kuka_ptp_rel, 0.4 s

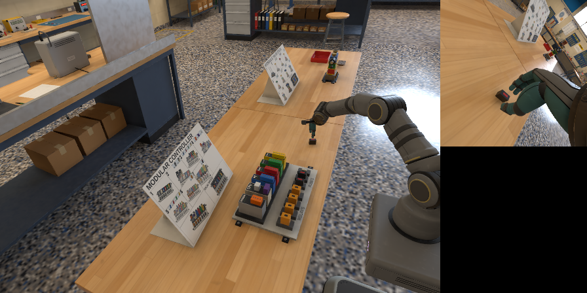R joints 50 56 6 68 -44 29 57, 461 -464 93, -1 0 -100, 33 -94 0, 31, tips 13 18 105, 18 61 105, 3 61 105. Torso joints 583. Base. Camera 314 733 889, 40 -70 -60, -89 -44 -7

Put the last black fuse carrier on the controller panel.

PTP_REL {A1 1.22, A2 6.67, A3 1.42, A4 -8.08, A5 1.20, A6 0.60, A7 -4.99}
